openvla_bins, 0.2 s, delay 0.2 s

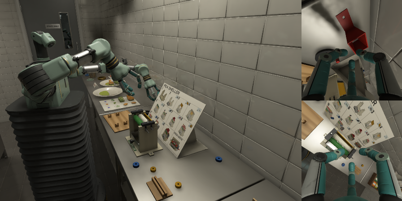R -83 -54 929, 54 69 49, 61 8 -79, 42, tips 0 -29 147, 25 15 147, -25 14 146. L 37 -17 1456, 40 92 2, 81 -36 47, 26, tips 0 21 147, 18 -10 147, -18 -10 147. Base. Camera 618, -2 -93 -37

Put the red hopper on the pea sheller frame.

128 128 128 128 128 128 74 128 128 128 128 128 128 128 128 128 132 139 128 128 128 128 47 128 128 128 128 128 128 128 128 128 128 128 128
